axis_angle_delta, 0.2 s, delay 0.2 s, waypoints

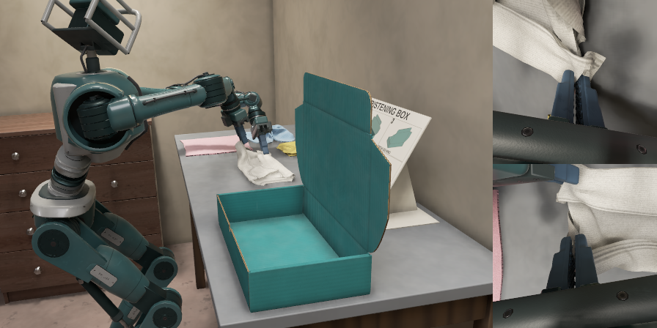R 496 154 80, 31 10 -95, 31 -95 0, 4. L 580 178 19, 7 -56 -83, -1 83 -56, 5. Base. Camera 187 -1486 497, 18 94 -29, 98 -20 -4

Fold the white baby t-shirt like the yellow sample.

right position: -3.3 2.6 -0.6; rotation: 0.05 -0.10 0.99 4.5; gripper: 0.0
left position: 0.0 0.0 -0.1; rotation: 1.00 -0.05 -0.03 0.7; gripper: 0.0
base: 0.0 0.0 0.0
